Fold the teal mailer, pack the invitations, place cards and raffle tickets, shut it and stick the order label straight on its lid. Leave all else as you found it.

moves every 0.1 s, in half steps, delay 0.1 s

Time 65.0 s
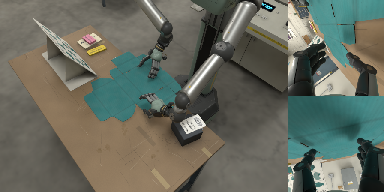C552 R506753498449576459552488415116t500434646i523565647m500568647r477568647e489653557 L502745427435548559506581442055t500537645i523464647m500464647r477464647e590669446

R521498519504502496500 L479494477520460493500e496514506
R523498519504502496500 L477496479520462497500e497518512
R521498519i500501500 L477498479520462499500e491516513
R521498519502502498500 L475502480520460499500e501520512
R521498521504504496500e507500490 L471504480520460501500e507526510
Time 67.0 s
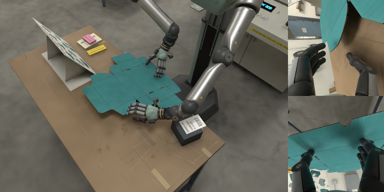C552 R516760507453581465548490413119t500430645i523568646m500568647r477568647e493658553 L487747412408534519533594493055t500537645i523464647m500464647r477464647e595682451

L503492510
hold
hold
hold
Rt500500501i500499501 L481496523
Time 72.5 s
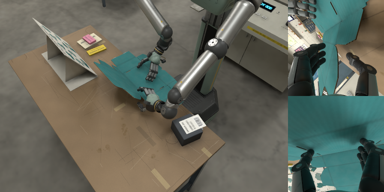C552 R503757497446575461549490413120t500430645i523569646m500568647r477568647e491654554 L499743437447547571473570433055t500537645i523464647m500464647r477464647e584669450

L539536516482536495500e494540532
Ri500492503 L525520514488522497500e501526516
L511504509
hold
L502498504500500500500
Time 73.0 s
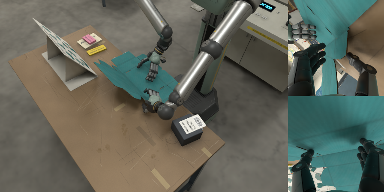C552 R503757497446575461549490413120t500430645i523569647m500568647r477568647e491654554 L505749439463556574461564433055t500537645i523464647m500464647r477464647e581675456

Ri500491502
Rt500507503 Le502494494
L504494504500496500500
L515488509502494498500
Rt500507502 L523484513502494498500
L521486515500496498500
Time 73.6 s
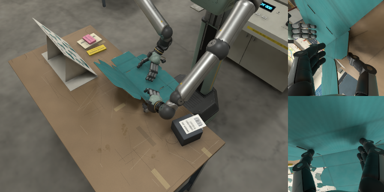C552 R503757497446575461549490413120t500430645i523568647m500568647r477568647e491654554 L506748440462556574463564433055t500537645i523464647m500464647r477464647e587667447

L517484513500496498500
L517486517502492498500
Ri500491502 L524482529504480494500e566474462
L531476542507468488500e596480458
L525474555509464485500
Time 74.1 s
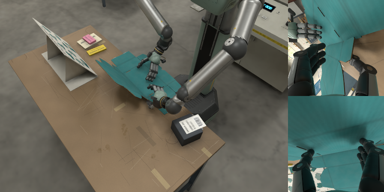C552 R503757497446575461549490413120t500430645i523568646m500568647r477568647e491654554 L512745444456555571472566431057t500538645i523464647m500464647r477464647e601657436

L512478563509462487500
L494484568509462487500t500498500
Rt500508502 L482488565511462487500
L466494558509462487500t500497500
L453500549507462486500
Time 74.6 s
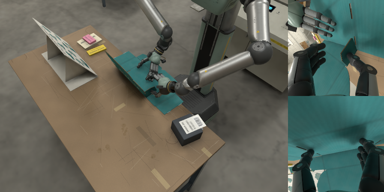C552 R503757497446574461549490413120t500430645i523568646m500568647r477568647e491654554 L513740459440557557505574433057t500539645i523464647m500464647r477464647e622658430

L444510537507464486500
L439516526507466486500e457520513
Rt500508502i500491503 L441524514505466486500e451520515
Rt500508502 L444526505505468488500e455520517
Rt500508501 L468518504504480494500
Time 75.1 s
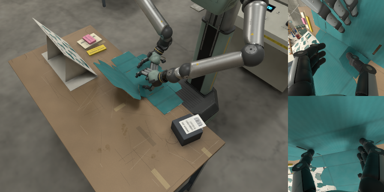C552 R503757497446575461549490413120t500430645i523568646m500568647r477568647e491654554 L498743467432562539537575445055t500537645i523464647m500464647r477464647e615663433

L492504500500494500500
Ri500490503 L524486501496514506500
L550474499495530510500
Rt500508502 L562474490493536514500t500501500
L561480482493536514500
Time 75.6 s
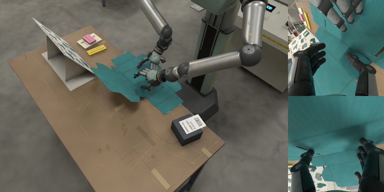C552 R502757497446575461549490413120t500430644i523569647m500568647r477568647e491654554 L499742467432562540535575444054t500536645i523464647m500464647r477464647e616663433

Rt500508503i500489502 L554488471495536514500
L548494459495536514500
L535500450493538514500t500501500
R502510506t500509503 L527506452493532510500
R500496506 L527504484500504500500
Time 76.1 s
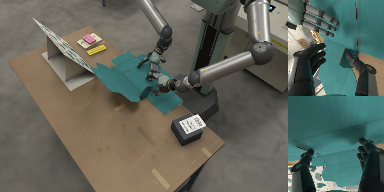C552 R503757497446574461549490413120t500430644i523568647m500568647r477568647e491654554 L514740458441556558503573432055t500537645i523464647m500464647r477464647e623658430

R498482504500498496500 L537504520507476490500
R494476498505496490500e485462511 L546502535509462485500e574502497
R490480495513496485500t500497499i500504499 L546498539509460485500
R488490493517494481500t500494498i500508498 L544498539511460487500
R483498491517494479500t500494498i500509498 L542502535511460487500
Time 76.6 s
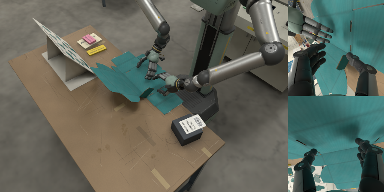C552 R501754496452580464550491414113t500437647i523559649m500568647r477568647e488648556 L524741461436558550520576438055t500537645i523464647m500464647r477464647e636657430

R479502489515494479500t500496499 L542504535511462485500
R483504489517494481500 L540502536511462485500
R483500489517494481500 L540502538509460487500
R483500489517494481500e500488498 L544502539509460487500
R481502489517494481500 L544504539511460485500
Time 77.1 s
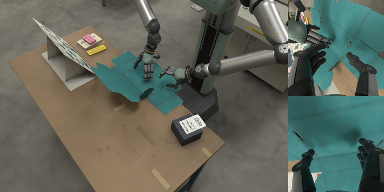C552 R497754493470592476554495416119t500431645i523568647m500568647r477568647e485643560 L535742469428563530550576459055t500537645i523464647m500464647r477464647e651658432

R483502489517494481500 L543506541511462487500
R483502489517494479500 L545512549509462489500
R481504489517494479500 L550520557507460490500e507526510
R481506489517494481500 L550532567504464496500e499546516
R483508489517496483500 L545544573502470502500
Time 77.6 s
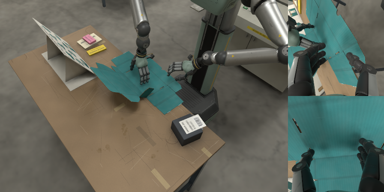C552 R493755490487598488558498418119t500430645i523568647m500568647r477568647e487642557 L546745479428569512567573486056t500537645i523464647m500464647r477464647e657662435

R488512495513496487500 L511556555501472510500
R492518496507498492500 L476560534499472518500
R496520500 L448536507497480520500
R498518502500500498500 L437502488497490514500
R500516504 L453468487500490494500
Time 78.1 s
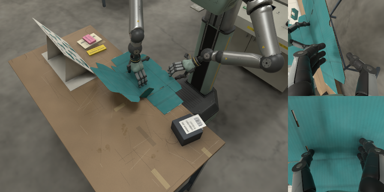C552 R490759488500600499560499420120t500430645i523568647m500568647r477568647e492646551 L547758492422562492561579508056t500537645i523464647m500464647r477464647e651684444

L473446492503486478500e466474474
R500516504 L482448495503488478500
L482462495503492482500t500497500
L484472493503492486500t500495500
L484474495503492488500t500493499
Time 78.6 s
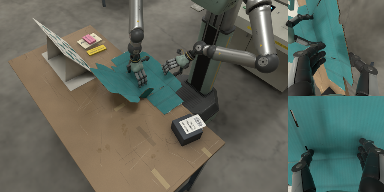C552 R490758487501600499560499420120t500429645i523568646m500568647r477568647e492646551 L539749489432572486570570515060t500542645i523464647m500464647r477464647e643681440

Rm500500499 L482474493501494488500
Rt500502500r500501499 L475470486501492490500t500492499e456508501
L471468478502492492500t500491499e450512503
Rm500501500 L468472474t500491499e456508505
L466478472500496496500t500490499e464502500
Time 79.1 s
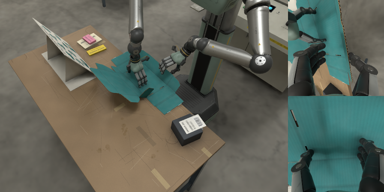C552 R489759487501600499560499420120t500429644i523568646m500568646r477568646e492647551 L535742486440578483575563522059t500541645i523464647m500464647r477464647e634681440

Rt500502502i500499501m500500501 L464486472500498498500t500490499e468496500
R502516504500498502500r500500501 L462492472t500490499
Rt500503502 L462500472
Rm500499501r500499501 L462506472
L462514472
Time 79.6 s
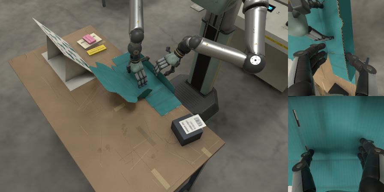C552 R489759487501600499560499420122t500429645i523569646m500569646r477569646e492647550 L526739478441579482575561523054t500536645i523464647m500464647r477464647e628681440

Rt500503501i500498501 L464522474t500496500
Rm500498501 L469528478t500498500
Rt500504501 L475528482t500499500
L487516489t500501500
Ri500497500m500498500 L498504498
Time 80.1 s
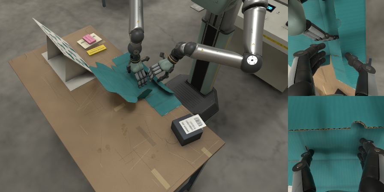C552 R489759487500600499560499420121t500430645i523569647m500569647r477569647e492647550 L518745473442579483576561524051t500533644i523464647m500464647r477464647e625682440

Rr500498500 L517484513t500503501e508492494
Ri500497501 L540470530t500504501
Rt500505501i500497501m500497501 L555470543t500505502
L561486548t500504501
Rr500498501 L561508546t500503501
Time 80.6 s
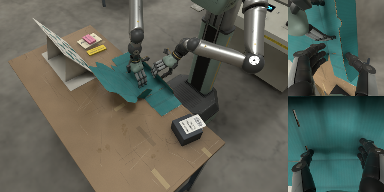C552 R489759487500600499560499420122t500429645i523568646m500569646r477568646e492647550 L523741477441579482575561523053t500535644i523464647m500464647r477464647e627681440

Rt500506502 L555520541
L529514522t500501500
Lt500500499
Rr500498501
Rt500507502
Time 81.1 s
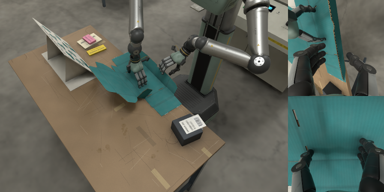C552 R489759487500600499560499420122t500429644i523569646m500569646r477568646e492647551 L535743486441579482575562523056t500538645i523464647m500464647r477464647e634683441

Ri500496501m500496501
hold
Rr500497501 L498500500
L498502498
Rt500508502 L498504498
Rt500508503i500496502
hold
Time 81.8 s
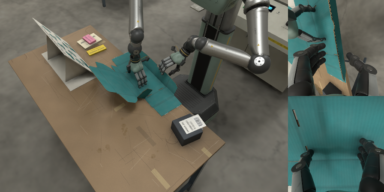C552 R489759487500600499560499420121t500429644i523568646m500569646r477568646e492647551 L535743485441579482575562523056t500538645i523464647m500464647r477464647e635683441

hold
Rt500508503 L508504494502516504500e543478489
Rt500509502i500495501 L515506483503530510500e581462485
L520506475501536514500
L520506473501540516500
